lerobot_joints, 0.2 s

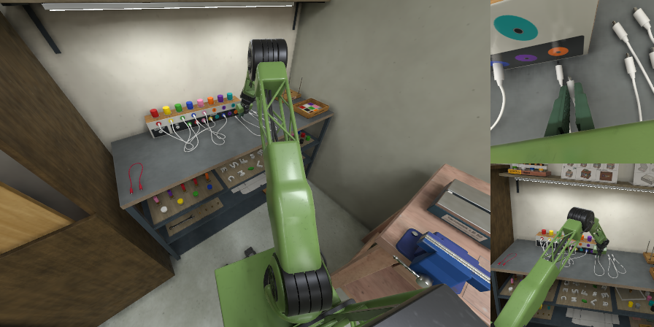R joints 11 51 79 27 26 -48, 1100 -161 22, 46 11 -88, 26 -97 1, 10. Torso joints 584. Base. Camera 17 168 648, 67 -23 -71, -32 -95 0
{"j1.pos": 11.5, "j2.pos": 51.4, "j3.pos": 79.0, "j4.pos": 27.2, "j5.pos": 26.4, "j6.pos": -48.4, "grip.pos": 10, "t1.pos": 583.7, "forward.pos": 0.0, "left.pos": 0.0, "turn_left.pos": 0.0}

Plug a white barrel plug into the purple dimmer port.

{"j1.pos": 9.9, "j2.pos": 48.5, "j3.pos": 81.4, "j4.pos": 22.6, "j5.pos": 25.7, "j6.pos": -39.5, "grip.pos": 0, "t1.pos": 583.5, "forward.pos": -0.1, "left.pos": -0.1, "turn_left.pos": 0.0}
